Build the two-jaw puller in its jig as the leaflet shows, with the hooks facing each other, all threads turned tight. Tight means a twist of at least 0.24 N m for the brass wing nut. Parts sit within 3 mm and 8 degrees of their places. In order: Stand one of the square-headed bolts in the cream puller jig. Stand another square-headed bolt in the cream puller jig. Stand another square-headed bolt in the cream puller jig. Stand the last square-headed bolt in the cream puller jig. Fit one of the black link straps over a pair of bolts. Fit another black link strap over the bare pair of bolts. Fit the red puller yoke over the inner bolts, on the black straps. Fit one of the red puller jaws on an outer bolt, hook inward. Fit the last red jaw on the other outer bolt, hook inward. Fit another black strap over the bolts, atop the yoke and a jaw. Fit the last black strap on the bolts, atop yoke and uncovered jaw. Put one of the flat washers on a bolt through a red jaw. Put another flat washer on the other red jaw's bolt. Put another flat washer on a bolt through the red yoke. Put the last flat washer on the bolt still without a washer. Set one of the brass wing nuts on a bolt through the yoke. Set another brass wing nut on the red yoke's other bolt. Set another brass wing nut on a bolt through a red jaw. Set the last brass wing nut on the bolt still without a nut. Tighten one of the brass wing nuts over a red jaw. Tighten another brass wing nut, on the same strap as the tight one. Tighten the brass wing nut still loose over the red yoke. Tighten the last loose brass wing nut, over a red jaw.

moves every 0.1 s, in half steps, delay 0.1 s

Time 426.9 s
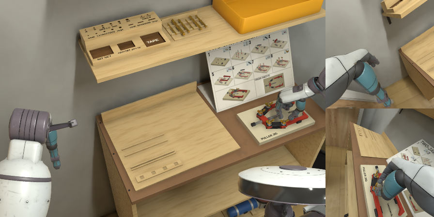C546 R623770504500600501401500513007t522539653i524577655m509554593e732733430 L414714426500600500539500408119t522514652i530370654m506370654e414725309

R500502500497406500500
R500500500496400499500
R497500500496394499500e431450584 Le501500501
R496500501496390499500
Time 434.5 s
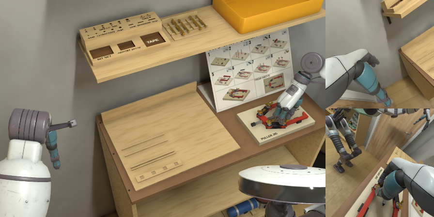C546 R623775504502600500404502471007t521539653i524578655m509554593e724731442 L414714426500600500539500408119t522514652i530370654m506370654e414724308

R500500500503598503500
R500498500503592503500
R500498497503586503500
R500498497503582503500
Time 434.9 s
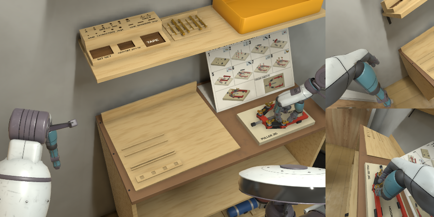C546 R623775504501600499404502529007t521538653i524577655m509554593e734734428 L414714426500600500539500408119t522514652i530370654m506370654e414724308

R501498499503580503500
R500500500503578500500t502501501i500499501
R499500499503578500500
R499498499503580500500
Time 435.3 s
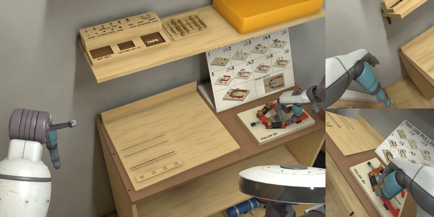C546 R623775504500600499442501582007t521538654i524577656m509554593e736734424 L414714426500600500539500408119t522514652i530370654m506370654e414724308

R499500499503580500500t502502500
R497500500503584497500i500499499
R497500500501590496500
R497500500500594497500t501502499
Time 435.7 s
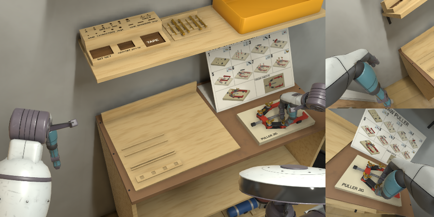C546 R623775504499600499494501600007t521539654i524577655m509554593e731733432 L414714426500600500539500408119t522514652i530370654m506370654e414724308

R499498501501598496500
R499500501501602496500
R497498500501606496500
R497498500500584494500
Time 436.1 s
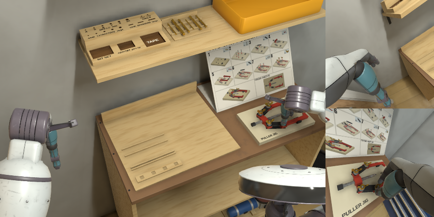C546 R623775504497600500564501577006t521539653i524577655m509554593e717733451 L414714426500600500539500408119t522514652i530370654m506370654e414724308

R497498500499540493500e460436536 Le501500499
R500496500500514494500
R503496500
Ri500501500
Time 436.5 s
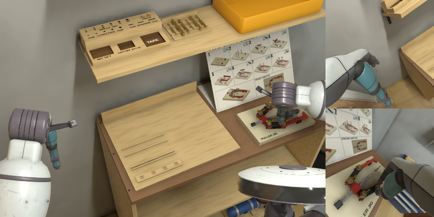C546 R623775504500600501577500564006t521539653i524577655m509554593e712725455 L414714426500600500539500408119t522514652i530370654m506370654e414724308

hold
R500500500
R500500500500498500500
R500496500499484501500t502501499
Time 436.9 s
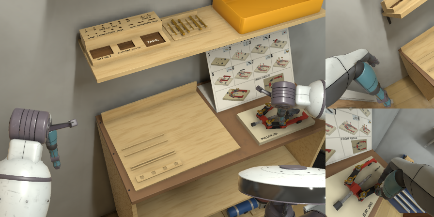C546 R623775504500600500575500566006t521539653i524578655m509554593e712725455 L414714426500600500539500408119t522514652i530370654m506370654e414724308

R500490500499468501500
R501482499500462500500
R501478499500456500500
R500486500500434503500t499499501
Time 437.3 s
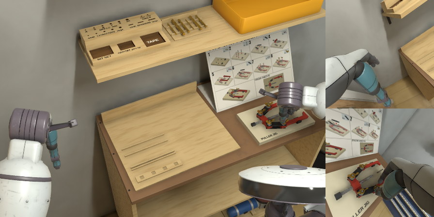C546 R623771504501600500556500583005t523540652i524578655m509554593e718726450 L414714426500600500539500408119t522514652i530370654m506370654e414724308

R501496501500410503500
R504498499500402503500
R504500499500404503500t499500500
R500500500500408506500
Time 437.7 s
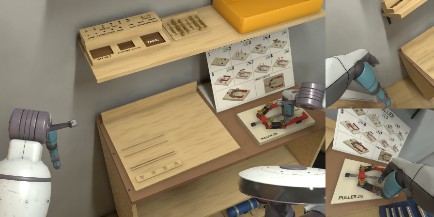C546 R623771504502600499482501598006t522539653i524578655m509554593e731732433 L414714426500600500539500408119t522514652i530370654m506370654e414724308

R500500500500414506500
R501500501500418506500
R501500501499420504500
R501500501499422504500
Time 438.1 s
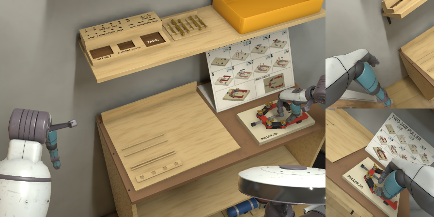C546 R623771504502600500434501575006t522539653i524578655m509554593e736734425 L414714426500600500539500408119t522514652i530370654m506370654e414724308

R501500501499422504500
R501502501497422503500
R499500501497420503500
R499500501497416503500e471484548 Le501500501
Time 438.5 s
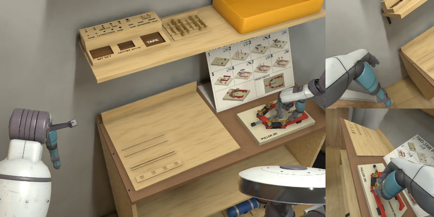C546 R623771504500600501402500518006t521539653i524578655m509554593e734734428 L414714426500600500539500408119t522514652i530370654m506370654e414724308

R499502501497410500500
R499500501497406500500e451478573 Le501500501
R497504500496398499500
R497498500496392499500
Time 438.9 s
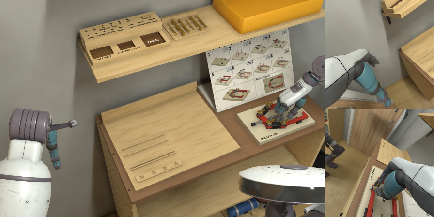C546 R624771504500600502410500457006t521539653i524578655m509554593e724730442 L414714426500600500539500408119t522514652i530370654m506370654e414724308

R497500500496390499500e424480588
R497502500497400497500
R499512499497440497500
R499526499
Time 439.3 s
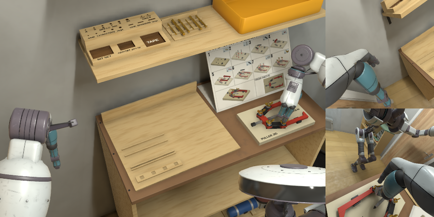C546 R623773504499600500456500410006t521539653i524578655m509554593e712728456 L413714426500600500539500408119t522514652i530370654m506370654e414724308

R501522499
R501512499500510497500
R500504500500548497500e532500469
R500500500501586499500
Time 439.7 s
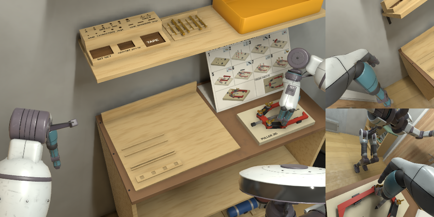C546 R623775504501600500436501423006t521539653i524578655m509554593e714729454 L413714426500600500539500408119t522514652i530370654m506370654e414724308

R503498500501602501500
R504498499501606501500
R501498499501602501500i500499500
R501498499503598503500
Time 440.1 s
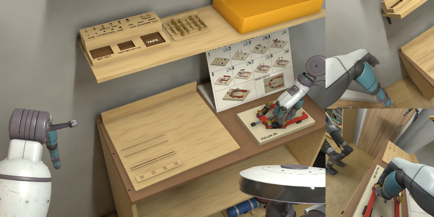C546 R623775504502600499402502479007t521539653i524578655m509554593e727732438 L414714426500600500539500408119t522514652i530370654m506370654e414724308

R501498499503592503500t501500500
R500498497503586503500
R499500499503582503500
R500500500503580503500t502501500i500498499
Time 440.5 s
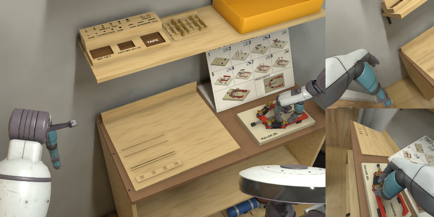C546 R623775504501600499410501543007t520538653i524578655m509554593e735734426 L414714426500600500539500408119t522514652i530370654m506370654e414724308

R499498499504580501500e513510476
R499498499503580500500
R499498499503578500500
R499498499501578499500
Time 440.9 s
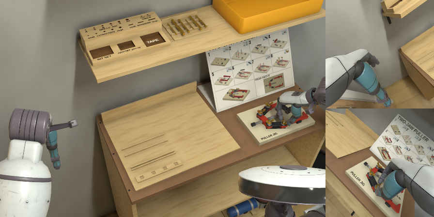C546 R623775504500600499455500589007t521538653i524577654m509554593e736735424 L414714426500600500539500408119t522514652i530370654m506370654e414725308

R499500499501584499500e475486543 Le501500501
R497500500503590497500i500500501
R497498500501594496500i499500501
R499502501500600497500t502502500
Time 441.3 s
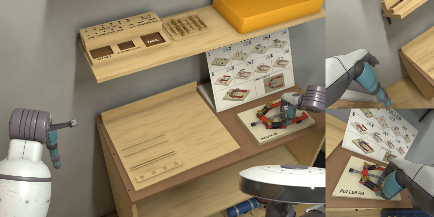C546 R623775504499600499511501599007t521538653i523577655m509554593e729732436 L414714426500600500539500408119t522514652i530370654m506370654e414725309

R499500501501602496500
R497500500500604494500
R497500500500584494500e427452577 Le501500501
R497500500500542494500
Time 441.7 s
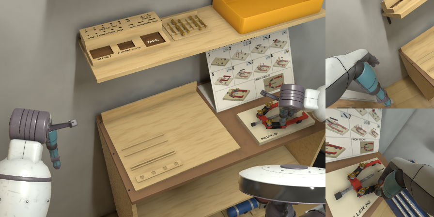C546 R623775504498600501574501567006t521539653i523577655m509554593e714729454 L414714426500600500539500408119t522514652i530370654m506370654e414725309

hold
R503498500i500500499
hold
hold
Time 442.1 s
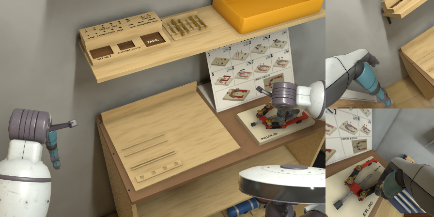C546 R623775504500600501576500565006t522539654i524577655m509554593e712726455 L414714426500600500539500408119t522514652i530370654m506370654e414725309

R500496500499484499500
R500490500499468499500t501502499
R501480499500462500500
R501478499500456503500
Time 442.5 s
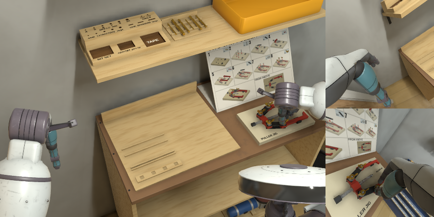C546 R623773504501600500563500578005t523541653i524577655m509554593e716726452 L414714426500600500539500408119t522514652i530370654m506370654e414725309

R500486500500434503500t499499500
R500494500500410503500
R503500500500402503500
R504500499500404503500
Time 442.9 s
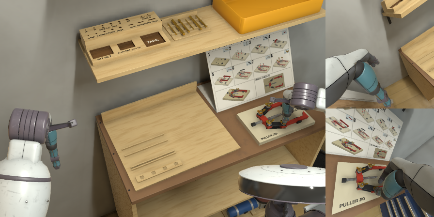C546 R623771504502600499499501600005t522540653i524577655m509554593e728730437 L414714426500600500539500408119t522514652i530370654m506370654e414725309

R503500500501408504500
R501498501500414506500
R501500501500418506500
R501500501499420504500
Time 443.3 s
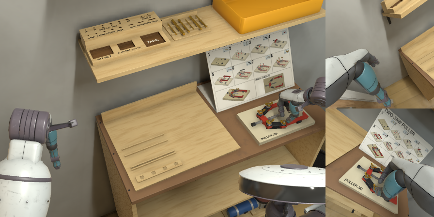C546 R623771504502600500440501580005t522540653i524577655m509554593e735733425 L414714426500600500539500408119t522514652i530370654m506370654e414725309

R501500501499422504500
R500500503499422504500
R499500501497420503500
R499500501497420503500
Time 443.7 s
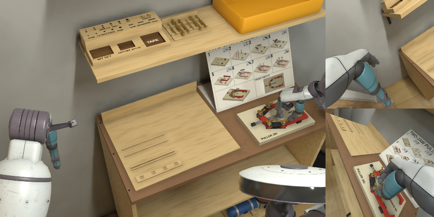C546 R623771504501600501405501533005t522540653i524577655m509554593e735733426 L414714426500600500539500408119t522514652i530370654m506370654e414725309

R499500501497418503500
R500502500497410500500
R500502500497404500500
R497502500496398499500
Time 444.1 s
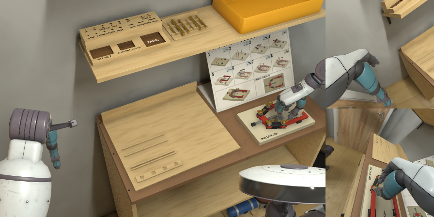C546 R624771504500600502406500466005t522540653i524577655m509554593e727733438 L414714426500600500539500408119t522514652i530370654m506370654e414725309

R496500501496394499500
R497500500496390499500
R497502500497400497500
R497514500497440497500e457448542 Le501500501
